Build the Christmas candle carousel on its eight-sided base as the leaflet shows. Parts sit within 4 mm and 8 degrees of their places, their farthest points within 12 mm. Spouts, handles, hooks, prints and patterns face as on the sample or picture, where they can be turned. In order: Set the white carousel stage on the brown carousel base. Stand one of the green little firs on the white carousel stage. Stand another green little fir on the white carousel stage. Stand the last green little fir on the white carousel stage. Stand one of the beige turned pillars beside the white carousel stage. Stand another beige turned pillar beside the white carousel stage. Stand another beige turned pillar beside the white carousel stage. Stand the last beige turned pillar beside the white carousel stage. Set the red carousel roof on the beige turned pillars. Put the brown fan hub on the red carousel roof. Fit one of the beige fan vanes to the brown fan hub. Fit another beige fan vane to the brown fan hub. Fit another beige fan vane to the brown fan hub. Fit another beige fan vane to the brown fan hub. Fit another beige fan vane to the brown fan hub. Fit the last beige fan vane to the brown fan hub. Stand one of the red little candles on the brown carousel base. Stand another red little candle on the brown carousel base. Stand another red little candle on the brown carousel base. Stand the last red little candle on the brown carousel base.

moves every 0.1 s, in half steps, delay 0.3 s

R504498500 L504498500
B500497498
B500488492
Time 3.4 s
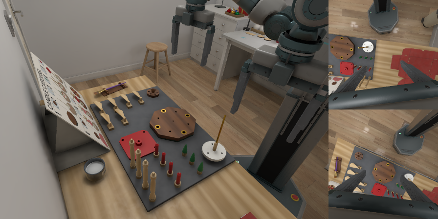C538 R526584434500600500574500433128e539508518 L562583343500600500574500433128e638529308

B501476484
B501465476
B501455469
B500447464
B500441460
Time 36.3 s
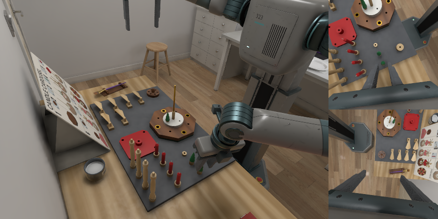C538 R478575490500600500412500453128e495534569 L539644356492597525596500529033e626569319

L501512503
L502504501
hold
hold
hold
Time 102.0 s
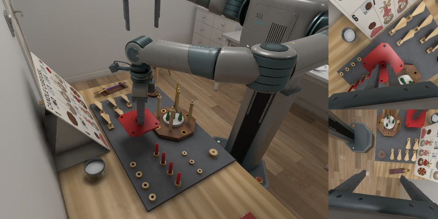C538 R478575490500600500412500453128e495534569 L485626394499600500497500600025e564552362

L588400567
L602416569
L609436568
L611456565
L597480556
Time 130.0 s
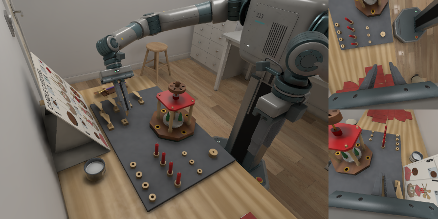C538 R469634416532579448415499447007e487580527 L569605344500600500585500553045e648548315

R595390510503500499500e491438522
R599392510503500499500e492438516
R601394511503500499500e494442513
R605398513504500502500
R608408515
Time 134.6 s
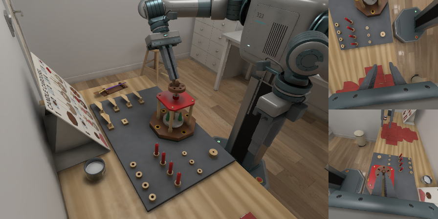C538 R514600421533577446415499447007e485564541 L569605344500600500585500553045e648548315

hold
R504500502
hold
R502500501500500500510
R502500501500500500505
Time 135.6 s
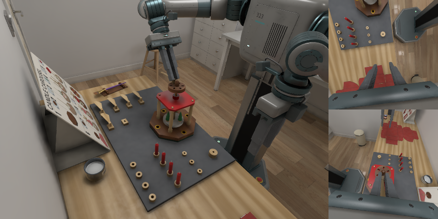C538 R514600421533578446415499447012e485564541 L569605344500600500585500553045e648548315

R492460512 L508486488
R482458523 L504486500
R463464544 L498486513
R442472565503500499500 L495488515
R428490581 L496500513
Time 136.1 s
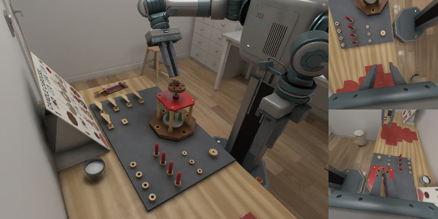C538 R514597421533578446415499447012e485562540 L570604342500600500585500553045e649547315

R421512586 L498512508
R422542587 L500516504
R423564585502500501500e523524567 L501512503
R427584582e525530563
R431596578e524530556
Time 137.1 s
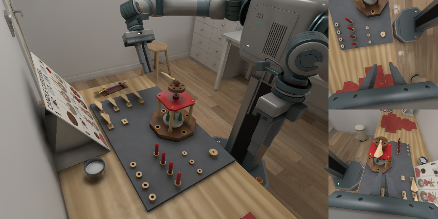C538 R487611450533579448415501447012e492566564 L569605344500600500585500553045e648548315

R463598540
R479576521
R493554505
R501530498
hold
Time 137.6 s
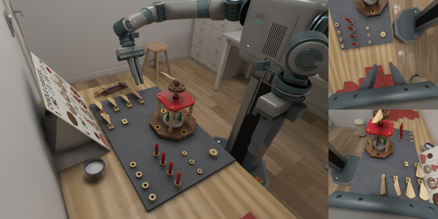C538 R477631460533579449415501447012e496574570 L569605344500600500585500553045e648548315

hold
hold
hold
hold
hold
hold
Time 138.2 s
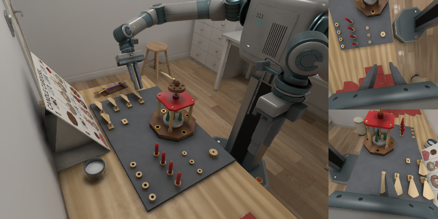C538 R476638460533580449415501447012e496577569 L569605344500600500585500553045e648548315

R506508492499498502509
R508520484499496502500
R512532475
R513538473500496500500
R515538474
R516534477
R511522486
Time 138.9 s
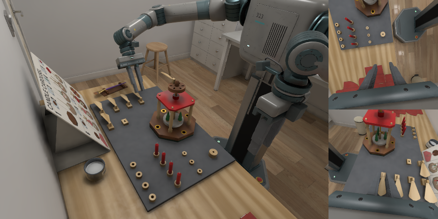C538 R477640458533580449416500446021e496578567 L569605344500600500585500553045e648548315

hold
R504502497499500502500
hold
R502498501
hold
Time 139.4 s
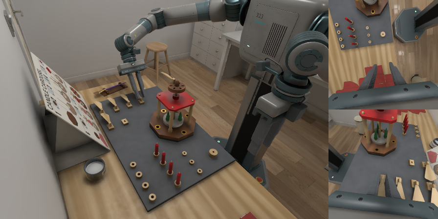C538 R479647454534580450417500445021e495582564 L569605344500600500585500553045e648548315

R501498503500500500478
R502498501
hold
hold
R502490501
R502476501
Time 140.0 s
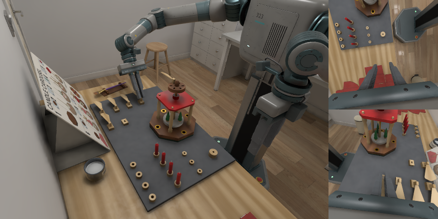C538 R479647454533580450417500445008e495582564 L569605344500600500585500553045e648548315

R503460499e493478497
R505448494500498500500
R509440482500492500500
R514432471499482502500
R520426459499472502500
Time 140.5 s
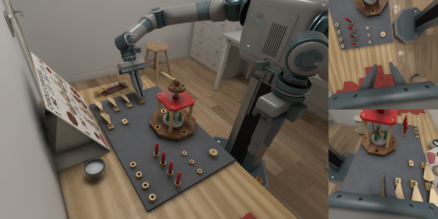C538 R479645454533580450417500445007e495581564 L569605344500600500585500553045e648548315

R524418450499462502500
R530414443499456502500
R531410440499452502500
R532410438498452504500
R534412439497452501500
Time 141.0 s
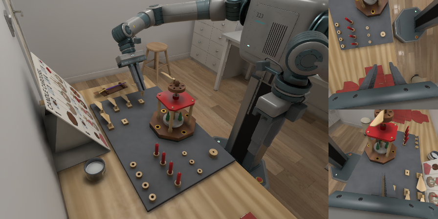C538 R482631448539580454424499435007e491576557 L569605344500600500585500553045e648548315

R536414440497450501500
R540414440497450501500
R546416442498450504500
R554418444498452504500
R564424451496452503500
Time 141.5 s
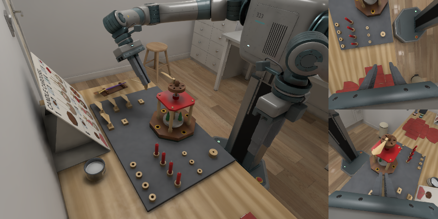C538 R487616437550580466447497416007e485570536 L569605344500600500585500553045e648548315

R573430455497452501500
R578440462497454501500e507464408
R577450469497460501500
R572466475498470499500
R560482482498480499500
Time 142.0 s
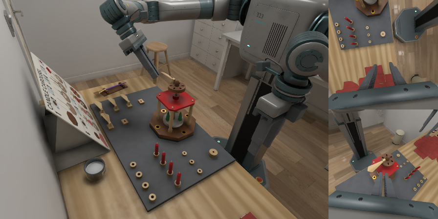C538 R498599425558580485481495402007e484562515 L569605344500600500585500553045e648548315

R544498488
R525512494500494500500
R512518499
hold
hold
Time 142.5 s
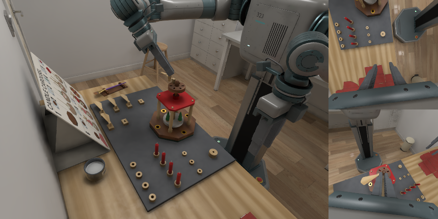C538 R511592419559580496502494400007e485558504 L569605344500600500585500553045e648548315

hold
hold
R503498504
hold
hold
hold
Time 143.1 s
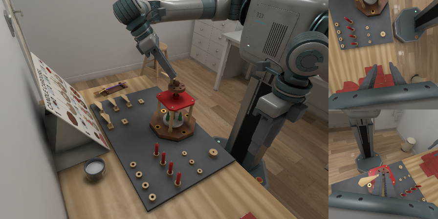C538 R513595419559580497503494400007e486560503 L569605344500600500585500553045e648548315

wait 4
R500500504
hold
hold
R498500504
R496504503
R497508501
R497510501
R500510500
R500508500504500497500
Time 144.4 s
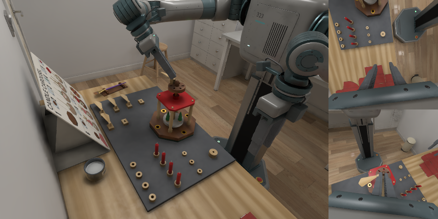C538 R512595419559580497503494400007e485560503 L569605344500600500585500553045e648548315

R503506499507498495500
R501506498510498494500
R501506498
hold
R502502501503500499500
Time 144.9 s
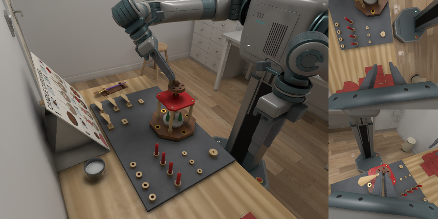C538 R512597418560580498503496400007e486561502 L569605344500600500585500553045e648548315

hold
hold
hold
hold
R503504504
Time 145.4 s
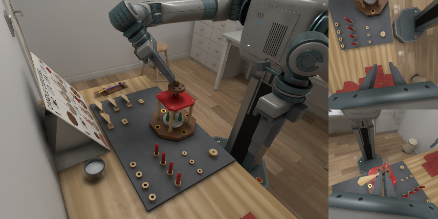C538 R512598417562578502503499400007e487561499 L569605344500600500585500553045e648548315

R503508504
R503514504
R503516504
R503518504
R503518504
R503518504
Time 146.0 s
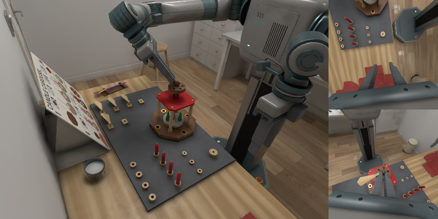C538 R512598417562578502503500400007e487561498 L569605344500600500585500553045e648548315

R503518504 L501498503
hold
R503518504
R501498503500500500500
R501498503
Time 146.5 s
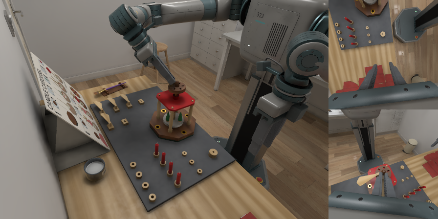C538 R512600417563578502504499400007e487562499 L569605344500600500585500553045e648548315

hold
hold
hold
hold
R503500504500500500500
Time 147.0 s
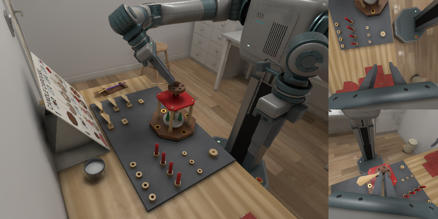C538 R512600417563578502503499400007e487562499 L569606344500600500585500553045e648548315

hold
R503500504500500500510
R502500505500500500505
hold
hold
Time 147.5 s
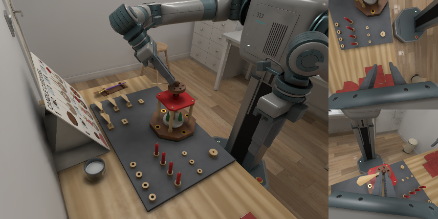C538 R512600417562578502504499400007e487562499 L569605344500600500585500553045e648548315

R501498503 L500496504
R501486503 L503486508
R501472503e499474497 L505474513
R490460506e497456501 L502472510
R479458512499504502500e495450506 L501480503
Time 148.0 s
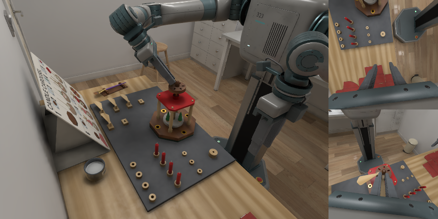C538 R512600418562578502504500400012e487562499 L569605344500600500585500553045e648548315

R455464520499510502500 L499500497
R434470526500520500500 L497520496
R413480533500530500500 L498522499
R399490538500538500500 L499516502
R392508543499544502500
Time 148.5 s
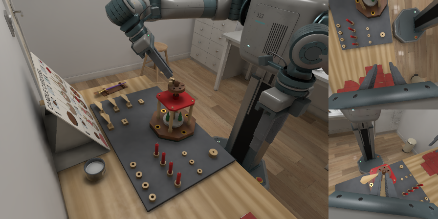C538 R508593419562579500501499400012e486556500 L569602344500600500585500553045e648546315

R392528548499548502500 L503500504499500502500
R397548548501548503500
R400560547502550501500 L501498503
R405572545502548501500
R408578547500550500500
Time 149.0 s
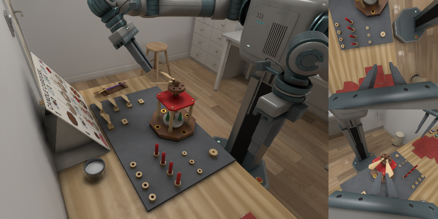C538 R488594426560579483474499404012e484555512 L569605344500600500585500553045e648548315

R411582546499550502500
R415586548501550503500
R418588545501548503500
R419590543501548503500
R424590539501546503500
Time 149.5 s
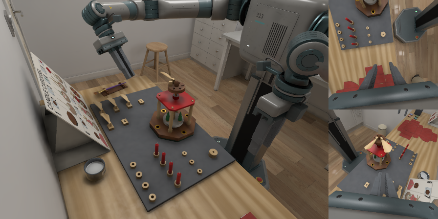C538 R471607434552579467446500416012e484562527 L569605344500600500585500553045e648548315

R427588536501544503500 L502498501
R440582528499536502500
R452574521500526500500
R471560508
R487546498
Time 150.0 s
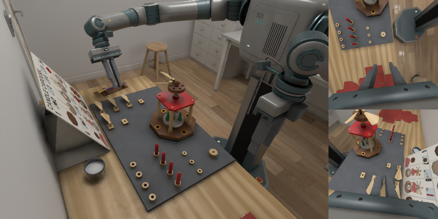C538 R453627443536580452420500440012e486570538 L569605344500600500585500553045e648548315

R498528495
R504512495499502502500
hold
hold
hold
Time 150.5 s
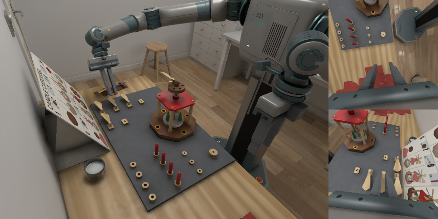C538 R448637444533579449415500447012e487576539 L569605344500600500585500553045e648548315

R502498501
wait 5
R503498499
hold
hold
hold
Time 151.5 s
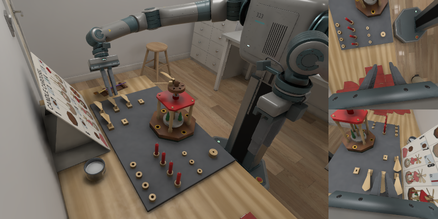C538 R448638444532579448415500447012e487576539 L569605344500600500585500553045e648548315

R506508492502498501509
R511518483
R515532474
R517538470500498500500
R516538472
R516534477
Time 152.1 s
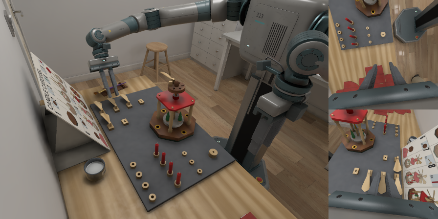C538 R449639442532580449415500447021e487576538 L569605344500600500585500553045e648548315

R511524486
hold
hold
R502498501
hold
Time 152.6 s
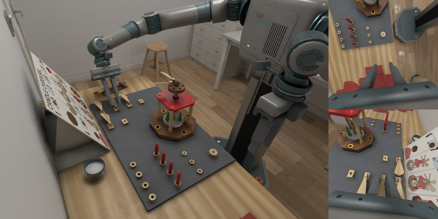C538 R452646437533580449416500446021e487580534 L569605344500600500585500553045e648548315

hold
R502498501500500500478
hold
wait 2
R502490501
R502474501
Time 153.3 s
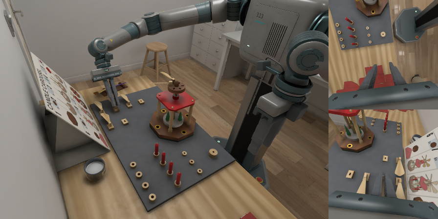C538 R452647436533580449416500446007e487581533 L569605344500600500585500553045e648548315

R504454502
R505436503500496500500
R515424505500490500500
R527414509500480500500
R540414513500468500500
R552416516499458502500
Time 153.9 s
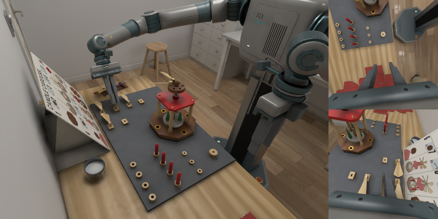C538 R452643436533580449416500446007e487578534 L569605344500600500585500553045e648548315

R559422520500452500500
R567428522500450500500
R573434524500448500500
R577440524500448500500
R581444526498448499500
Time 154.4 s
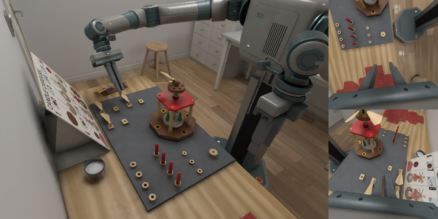C538 R459626439542580457429499430007e485571534 L569605344500600500585500553045e648548315

R583448527498448499500
R583452527498448499500e496476485
R584456528500448500500
R584458528500448500500
R585458526500448500500
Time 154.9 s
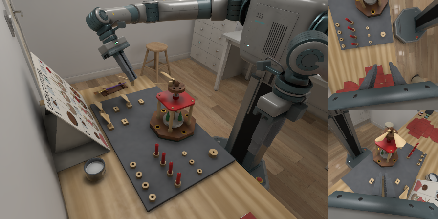C538 R474614443554580473458498409007e484566533 L569605344500600500585500553045e648548315

R584458523498448499500e497476479
R583456520498448499500e496462476
R582454515498450499500e496450471
R582454509500450500500e496438462
R580452501500450500500e498430448
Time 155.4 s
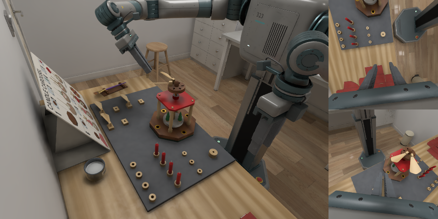C538 R491606448559580493492498400007e484562530 L569605344500600500585500553045e648548315

R576454490500448500500e501432434
R568452475498448499500e505426416
R560454463498448499500e512418401
R547456449498450499500e520412390
R532462438498450499500e530414374
